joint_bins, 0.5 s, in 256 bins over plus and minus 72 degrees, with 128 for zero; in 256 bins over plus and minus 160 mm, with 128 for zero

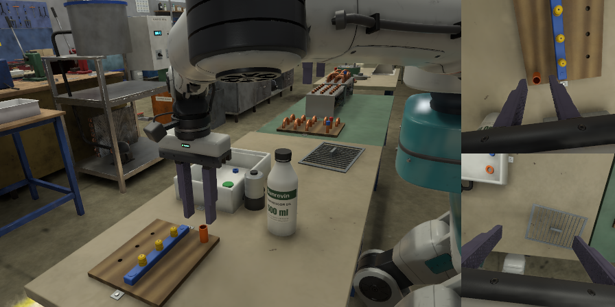R joints 120 53 -98 115 -67 97 -118, 381 -221 274, 0 0 -100, 0 -100 0, 128. L joints 101 54 -114 103 -87 73 -41, 459 282 76, 1 0 -100, 100 3 1, 40. Torso joints 241. Base. Camera 133 704 409, 47 -80 -37, -87 -49 -5

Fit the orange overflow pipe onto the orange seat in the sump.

128 128 128 128 128 128 128 255 126 128 127 129 126 126 129 82 128 128 128 128
